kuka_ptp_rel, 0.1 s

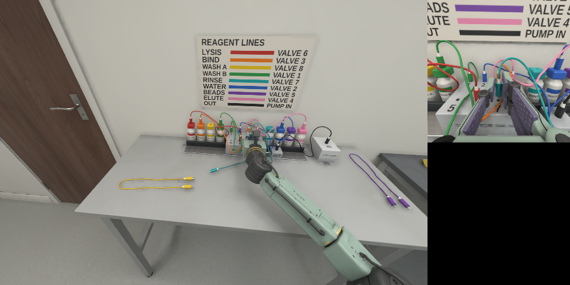R joints 75 72 -88 121 4 -47 -111, 874 -100 964, 100 0 -9, 0 -100 1, 13. Torso joints 618. Base. Head 6 36. Camera 243 9 1364, 81 8 -58, 10 -100 0

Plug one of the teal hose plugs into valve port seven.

PTP_REL {A1 0.12, A2 -0.52, A3 -0.36, A4 0.06, A5 -0.63, A6 0.07, A7 0.03}
GRIP(0.0)
